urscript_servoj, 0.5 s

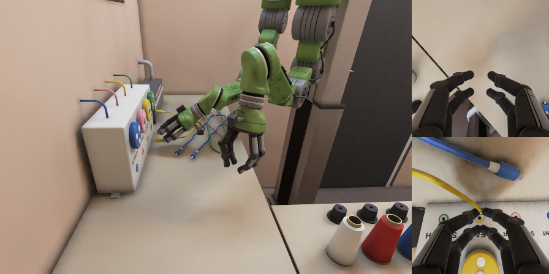R joints -53 29 16 50 -25 -76 -6, 604 229 66, 81 -1 -58, 1 100 0, 3, tips 18 -8 146, 18 11 147, -18 5 147, -18 -6 147. L joints 49 -17 78 62 128 137 -143, 380 543 137, 16 20 -97, 73 -68 -1, 24, tips 18 20 146, 18 -20 147, -18 -20 147, -18 20 146. Torso joints 736. Base. Camera 507 1030 474, -8 -88 -47, -100 8 2
servoj([-0.9310, 0.5051, 0.2780, 0.8782, -0.4399, -1.3345, -0.0987]) # right
rq_move(250) # right
set_thumb([0.018, -0.008, 0.146]) # right
set_index([0.018, 0.011, 0.147]) # right
set_middle([-0.018, 0.005, 0.147]) # right
set_ring([-0.018, -0.006, 0.147]) # right
servoj([0.8529, -0.3019, 1.3529, 1.0816, 2.2347, 2.3875, -2.5038]) # left
rq_move(207) # left
set_thumb([0.018, 0.020, 0.146]) # left
set_index([0.018, -0.020, 0.147]) # left
set_middle([-0.018, -0.020, 0.147]) # left
set_ring([-0.018, 0.020, 0.146]) # left
set_torso([0.736])
set_base([0.000, 0.000, 0.0000])

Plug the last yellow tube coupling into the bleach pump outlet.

servoj([-0.9447, 0.5470, 0.2404, 0.8392, -0.5451, -1.3458, 0.0174]) # right
rq_move(255) # right
set_thumb([0.018, 0.003, 0.141]) # right
set_index([0.018, -0.005, 0.140]) # right
set_middle([-0.018, -0.011, 0.139]) # right
set_ring([-0.018, 0.011, 0.139]) # right
rq_move(206) # left
set_thumb([0.018, 0.020, 0.147]) # left
set_ring([-0.018, 0.020, 0.147]) # left
set_base([0.000, 0.000, -0.0001])
